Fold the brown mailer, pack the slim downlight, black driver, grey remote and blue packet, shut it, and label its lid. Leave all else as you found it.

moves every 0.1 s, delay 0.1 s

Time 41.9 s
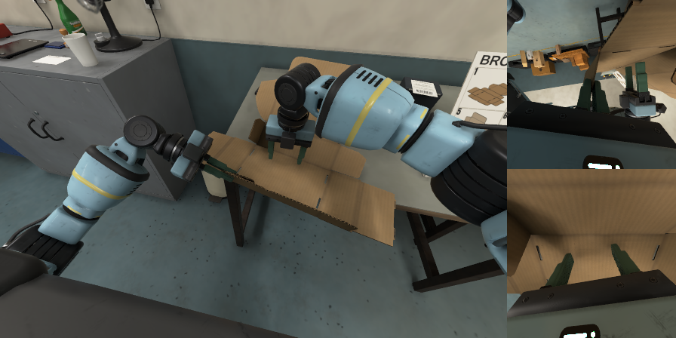C549 R523602344501600505597500475070e574548284 L487593321587543478539464584006e397600276 E511549

hold
hold
L500502499500497501500
L499502497500494501500
L499501497500491501500
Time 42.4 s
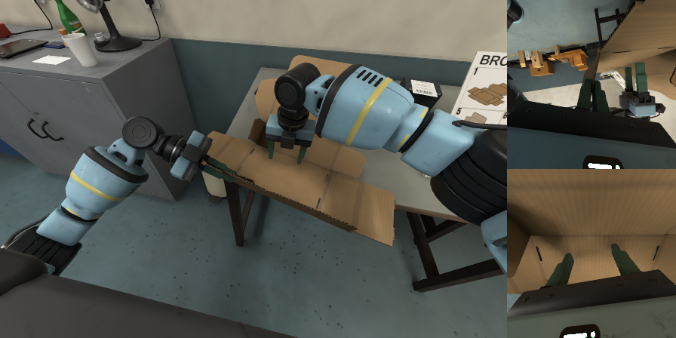C549 R523602344501600505597500475070e574548284 L487593320588543482536463586005e395600274 E511549

L499501497499490501500
L499501497499489500500
L500501498500489500500
L500501499500492501500
L500501499499494501500
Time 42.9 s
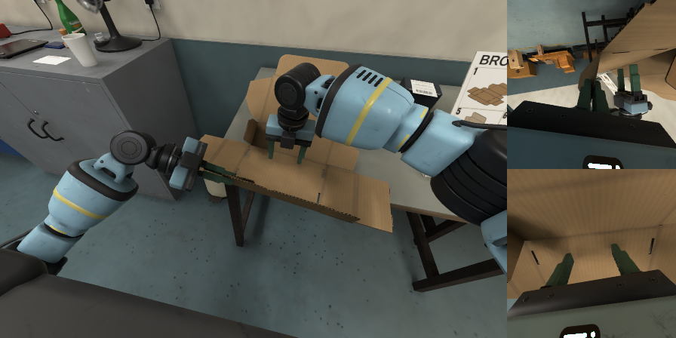C549 R523602344501600505597500475070e574548284 L487593319590543497521463591005e391601269 E511549

hold
R500500500 L499502500
hold
hold
L499502501499498500500
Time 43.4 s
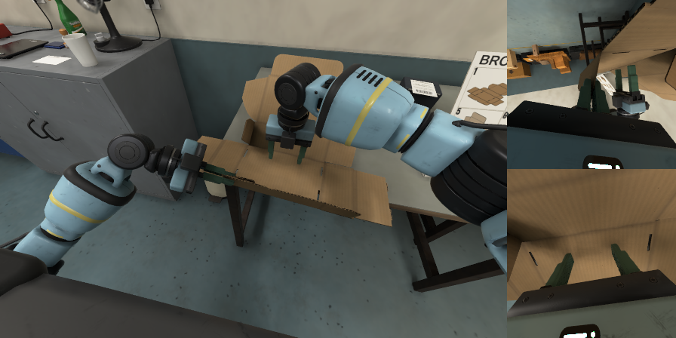C549 R523602344501600505597500475070e574548284 L487593319590544499519463591005e390601268 E511549

L498502501499497500500
L498502501499496501500
L498501501499496501500
L498501501500496500500
L498501502500495500500
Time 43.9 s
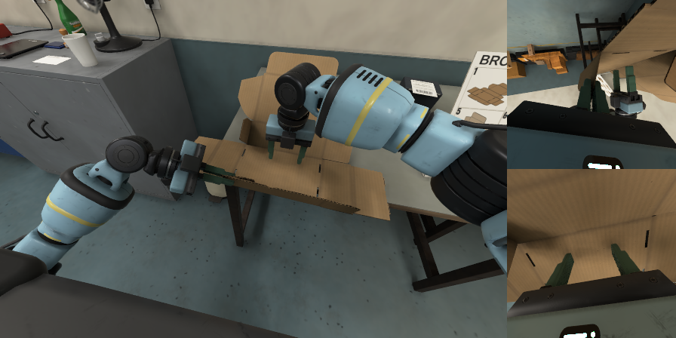C549 R523602344501600505597500475070e574548284 L487593319590543504513463592005e389602266 E511549

hold
L498501502499497501500
hold
hold
L499502501
